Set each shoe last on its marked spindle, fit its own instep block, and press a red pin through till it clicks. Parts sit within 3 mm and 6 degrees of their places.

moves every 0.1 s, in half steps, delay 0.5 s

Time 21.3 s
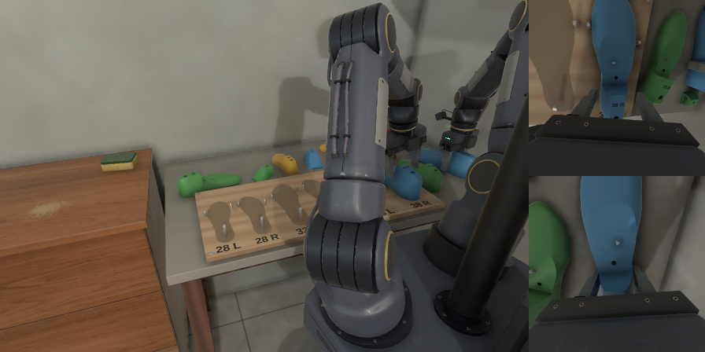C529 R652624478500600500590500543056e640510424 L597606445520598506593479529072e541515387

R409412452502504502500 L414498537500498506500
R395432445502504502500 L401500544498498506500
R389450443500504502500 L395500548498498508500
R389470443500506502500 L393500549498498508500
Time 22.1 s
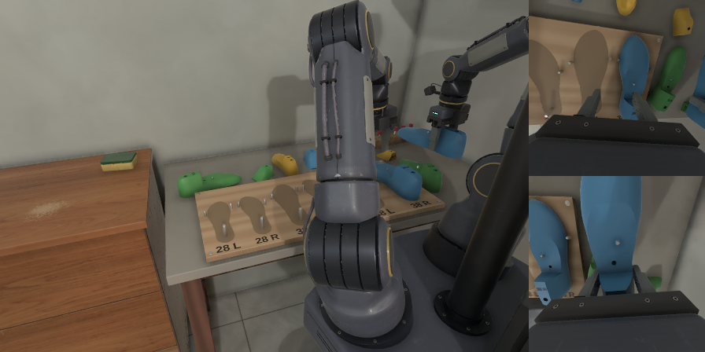C529 R633601468500600500591500540056e645503401 L578597454515599504594484531059e532514387

R387498441502504502500 L395502548498498508500
R387506441500504502500 L395514548500498508500
R393520443500504502500 L401526544500498508500
R413536453502504502500 L420540537500498506500
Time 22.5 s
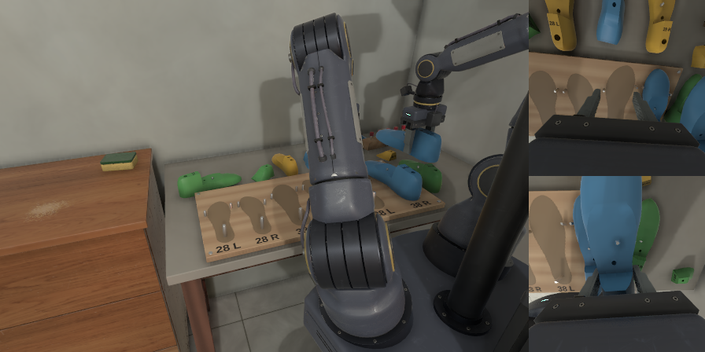C529 R606597454501600500593499536056e646503398 L551597467509600503594491532059e525518392

R434548464 L440550526500498504500
R457542477500502502500 L465544516
R481526489 L486526505
R494512496 L496512500
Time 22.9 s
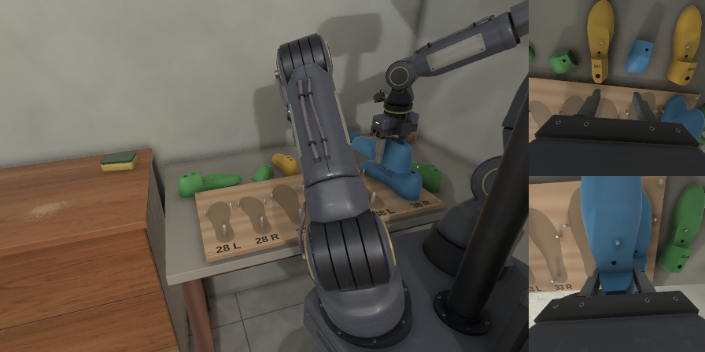C529 R582599442501600500595499532056e640502403 L528600477503600501594497534059e519526399

hold
hold
hold
hold
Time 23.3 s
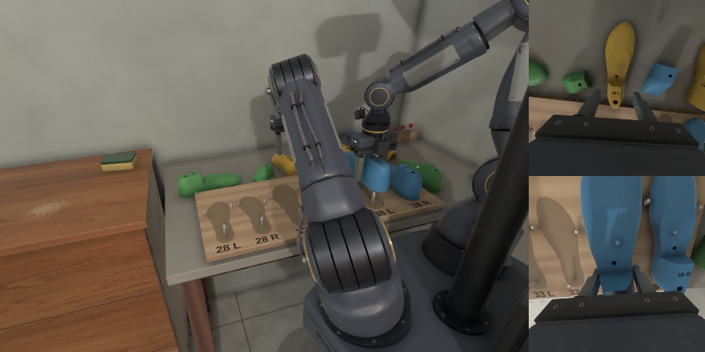C529 R569608436501600499595500531056e628502411 L517609483501600500594499535059e516535406

hold
R500496500 L502498496
hold
L502498498
R500496498504500500500
hold
L500498498500500502500
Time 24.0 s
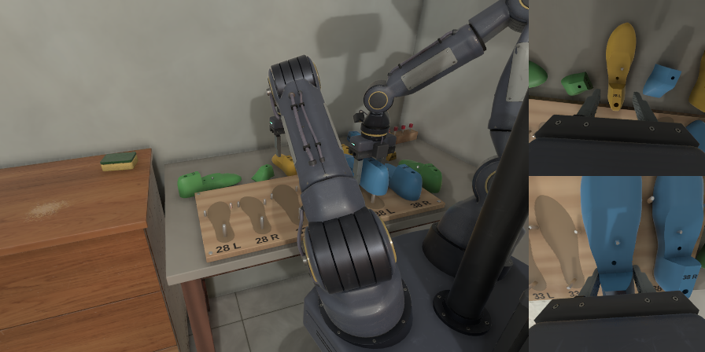C529 R569610436500600499595500531056e626503412 L517610483501600500594499535059e515535406

R500498498500500502500 L500508498
R498502498 L500520498
R498504498500500502500 L498532498
R500504498 L498538498
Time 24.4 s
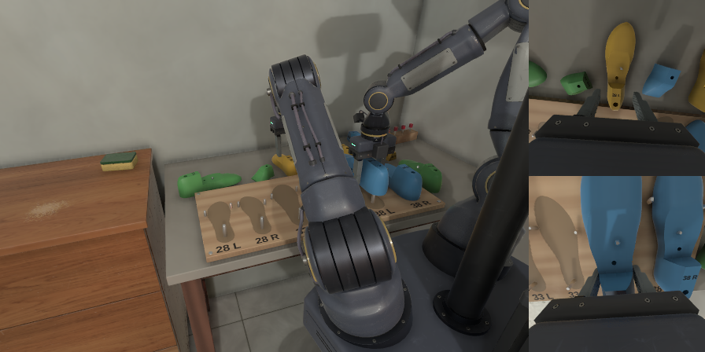C529 R569610436500600500595500531056e626503412 L517610483501600500594499535059e516535406

R500504498 L500542498
R500504500 L502540498
R500502500 L500532498
R500498498 L500522498
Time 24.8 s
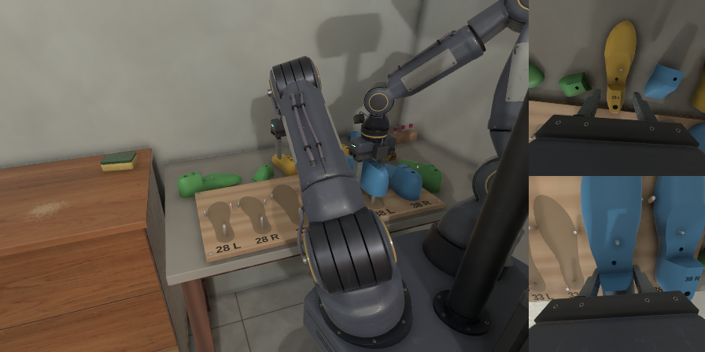C529 R569611436500600500595501531056e626503413 L517613483500600500594500535059e516536407

L500510496
hold
R500494498
hold
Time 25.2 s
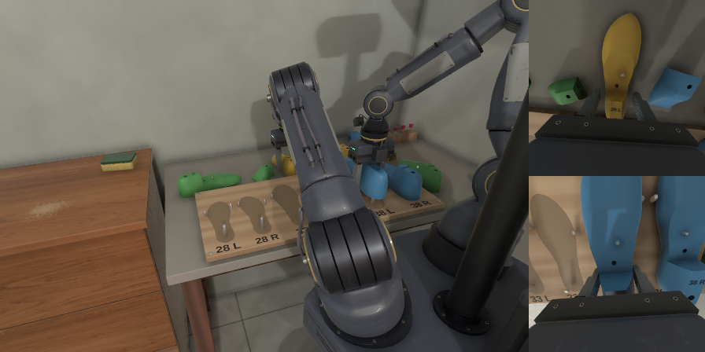C529 R569613436499600499595501531056e625503414 L517622483500600500594500535059e515539408

hold
R500504498
R500516498
R500524498
R500524500
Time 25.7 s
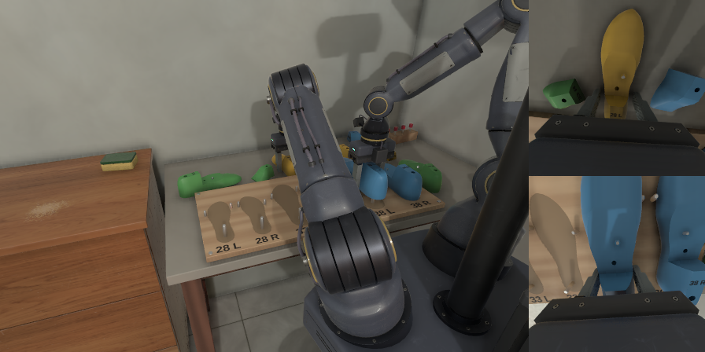C529 R569613436499600499595501531056e625503414 L517624483500600500594500535059e515540409

R500516498
R500508498
R500502498 L500498498
hold
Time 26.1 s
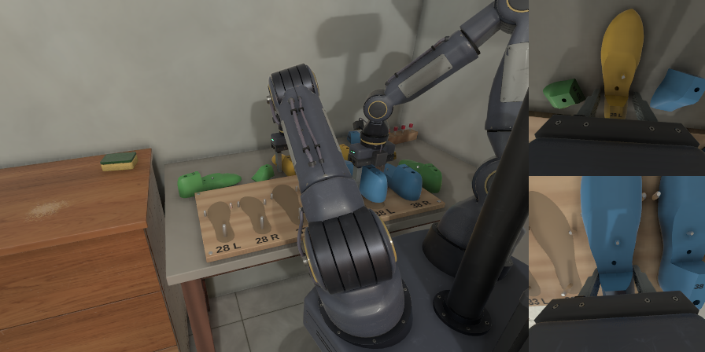C529 R569616436499600499595501531056e623504415 L517624483500600500594500535059e515540409

hold
R500500498500500500514 L500498498500500500460
L500498498500500500460
L500500498500500500460
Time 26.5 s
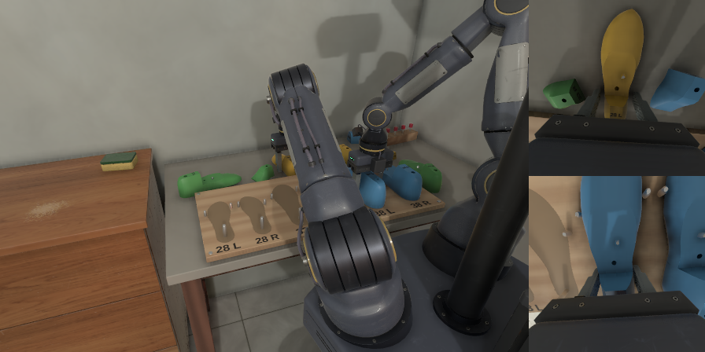C529 R569620436499600499595501530056e620504417 L517624483500600500594500535059e515540409

hold
hold
L500498498500500500460
R500498498 L500496498500500500490
R500490498 L500492498500500500490
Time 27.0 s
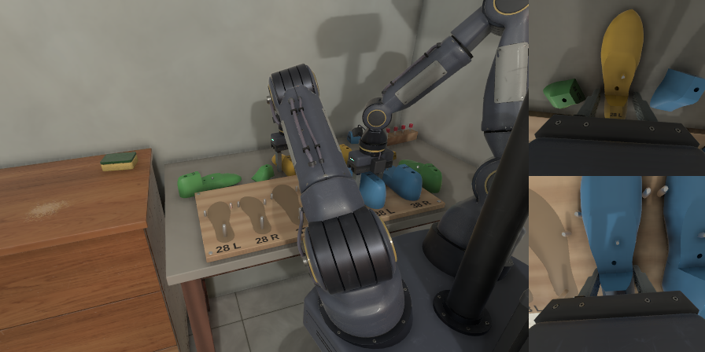C529 R569620436500600500595500531056e620504417 L517624483500600500594500535059e515540409

R500480498 L500486498500500500490
R500462498 L500472498
R500444498 L500460498
R500432498 L497448492
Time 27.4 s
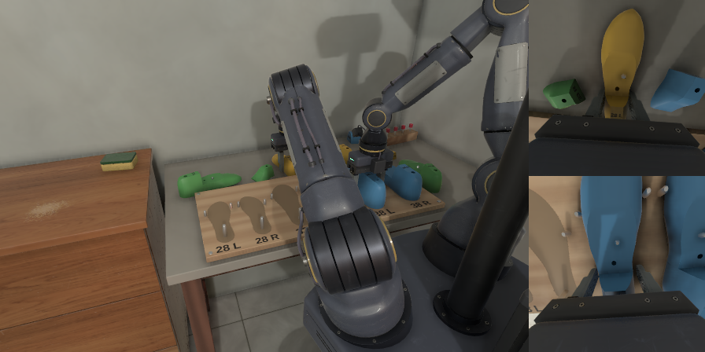C529 R569621436499600500595501531070e620505417 L517625483500600500594500535041e515540409

R500426498 L493442484
R500438502500502500500 L484446469
R502460508500504500500 L475458452502502500500
R504478530500514498500 L464472436
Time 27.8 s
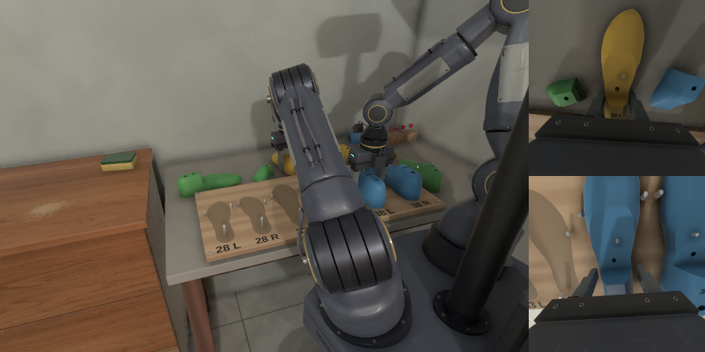C529 R569616436499600500595501530070e623504415 L517622483500600499594500535041e516539408

R509490555500526498500 L457484423
R513500581502538500500 L455494419
R518500603504548500500 L455496415498502500500
R521498618504554500500 L455496413
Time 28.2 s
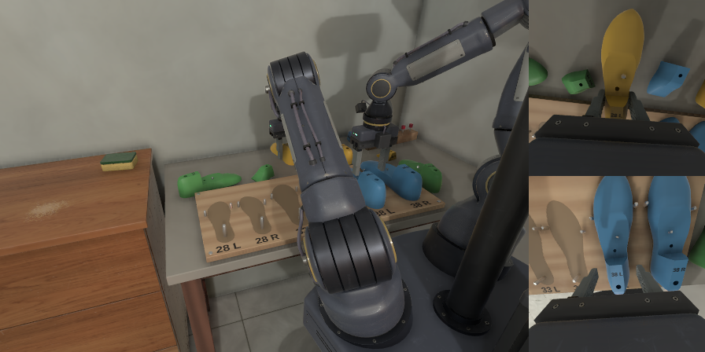C529 R569602436499600500595501530070e631502409 L516611479500600500594500535041e514532404

R521500618504556502500 L455496415
R521500618506556502500 L453496415
R521498618506556502500 L453496413500502500500
R521498620504556502500 L455496413
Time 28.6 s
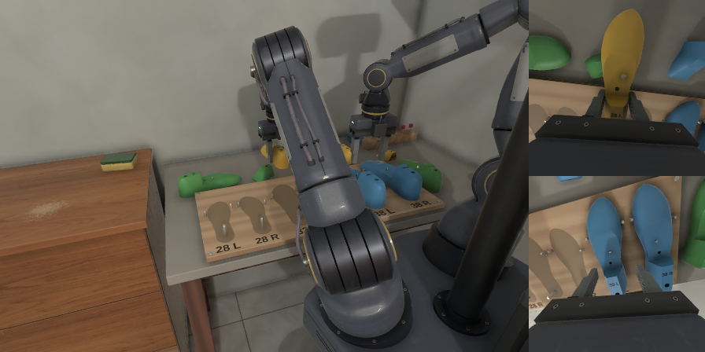C529 R571599448499600500599501512070e630503411 L507608464500600501594500534041e508521391

R521500620504556504500 L455496415
R521500622506556504500 L453498415
R521498620506554504500 L453498413
R521498620504556504500 L453496413500502500500
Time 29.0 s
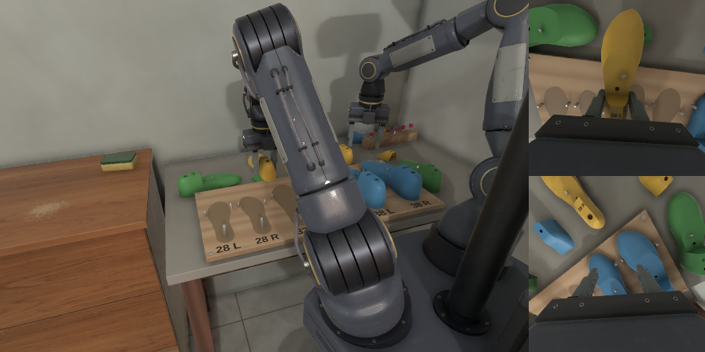C529 R575599474499600503596502470070e623506420 L497607445500600500594500533041e502513376

R521502620504556504500 L455496413
R519514617504554504500 L459498421
R517528611506552504500 L464498434
R514546593504542504500 L473500450
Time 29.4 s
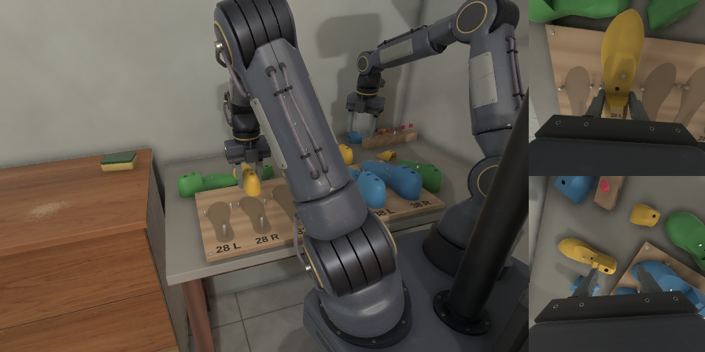C529 R580599500499600505575505434070e615513432 L487607427500600500595500532041e499508361

R514556573504532504500 L480506461
R507548543504520502500 L489510477500502502500
R503530518502510502500 L497510490
R500512504 L500506496
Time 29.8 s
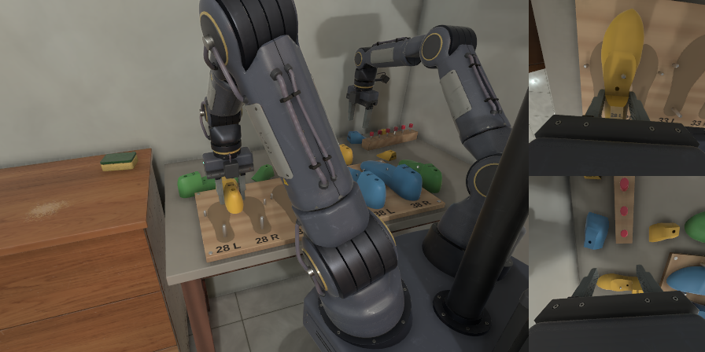C529 R584600527499600508541508409070e608529448 L477608408501600500595499531041e498505347

R502504500
R502500498502500500500
R500498498
hold
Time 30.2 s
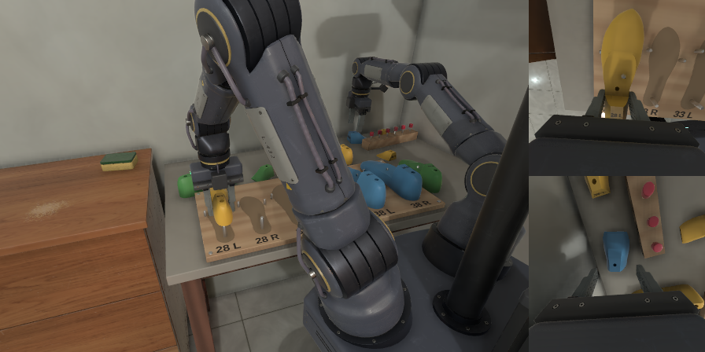C529 R587611543499600510517510402070e605549460 L472609400500600500595500531041e498505342

hold
hold
R502512498500506500500 L502500500
R500526498500510500500 L500504500
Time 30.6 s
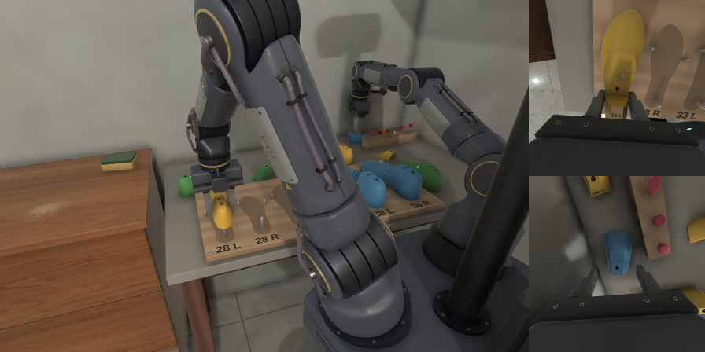C529 R587613543498599510516510402070e605551461 L472610400500600500595500530041e498505342

R500540496500508500500 L500506500
R500542496500504500500 L500506498
R502534498 L502506496
R502524498 L502506498
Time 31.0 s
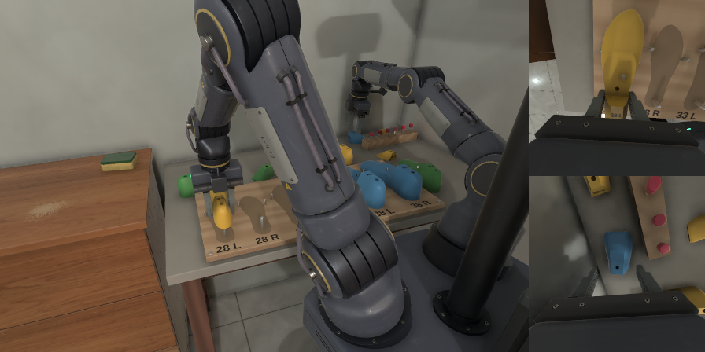C529 R586613544498599511515511402070e605551461 L472610400500600500595500530041e498505342

R500510498
L500500500
R500498498
hold
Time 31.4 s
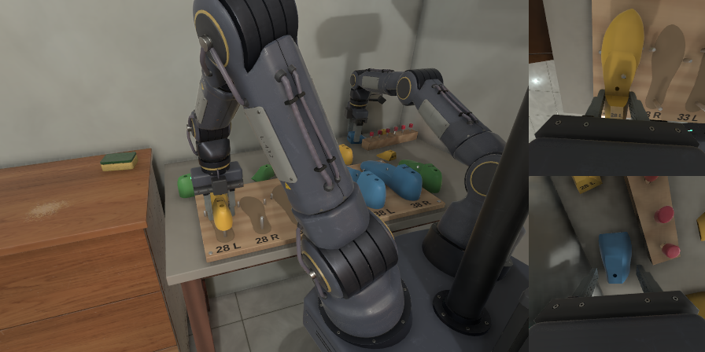C529 R586621543499599510510510401070e604552461 L472612400500600500595500530041e498505344

L502498498
L502508498
L500520498
L500526498
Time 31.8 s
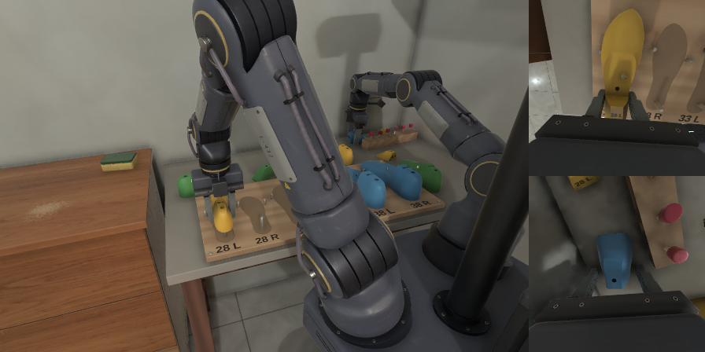C529 R586624543499599510510510401070e604553462 L472613400500600500595500530041e497505344

L500526500
L502518498
L502510498
L502504498
hold
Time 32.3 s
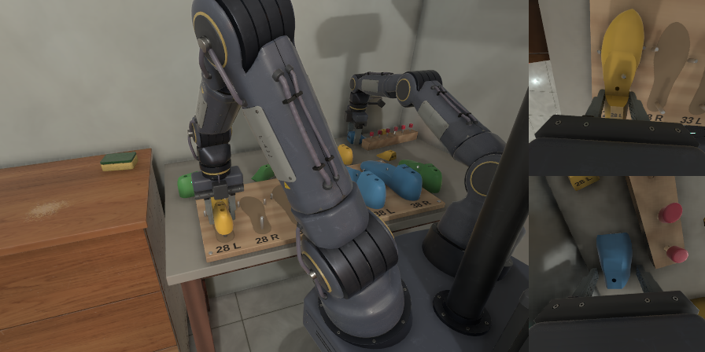C529 R586624543499599510510510401070e604553462 L472616400500600500595500530041e496506346

hold
hold
R502498498500500500460 L500498500500500500514
R502498498500500500460
